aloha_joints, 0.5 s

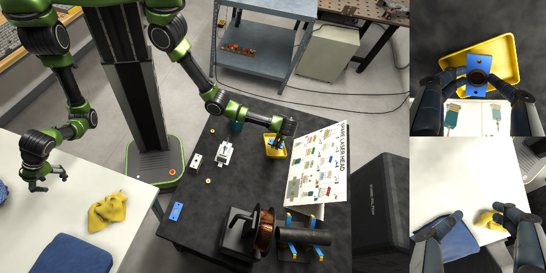R joints 4 7 127 -29 -103 -147, 482 -301 209, 0 0 -100, -62 79 0, 53, tips 0 -35 145, 12 34 147, -12 34 147. L joints 57 33 63 -39 -93 -94, 337 747 59, 1 -1 -100, -83 56 -1, 34, tips 0 25 145, 12 -26 146, -12 -26 146. Torso joints 645. Base. Camera 897 217 1054, -55 12 -83, 16 99 4
[1.003, 0.569, 1.092, -0.686, -1.625, -1.645, 0.27, 0.000, 0.025, 0.145, 0.012, -0.026, 0.146, -0.012, -0.026, 0.146, 0.072, 0.130, 2.219, -0.512, -1.801, -2.571, 0.42, 0.000, -0.035, 0.145, 0.012, 0.034, 0.147, -0.012, 0.034, 0.147, 0.645, 0.000, 0.000, 0.000]

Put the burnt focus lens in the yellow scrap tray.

[1.016, 0.578, 0.960, -0.676, -1.525, -1.573, 0.15, 0.000, 0.007, 0.139, 0.012, -0.009, 0.141, -0.012, -0.008, 0.141, 0.072, 0.130, 2.218, -0.512, -1.801, -2.570, 0.42, 0.000, -0.036, 0.145, 0.012, 0.035, 0.147, -0.012, 0.035, 0.147, 0.645, 0.000, 0.000, -0.001]
